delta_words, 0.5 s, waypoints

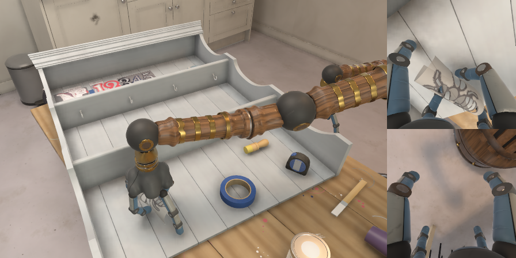R 594 943 1157, 0 100 0, -78 0 -62, 195, tips 0 -110 179, 109 0 179, 0 109 179, -109 0 179. L -123 769 559, 0 100 0, 69 0 72, 22, tips 0 25 173, 116 0 177, 0 -17 171, -116 0 177. Camera 1489, 0 64 77, 100 0 0

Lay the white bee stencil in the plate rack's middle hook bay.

R tipaway 0 L down 1 ccw 2 close 11t500494500i500500500m500506499r500500500
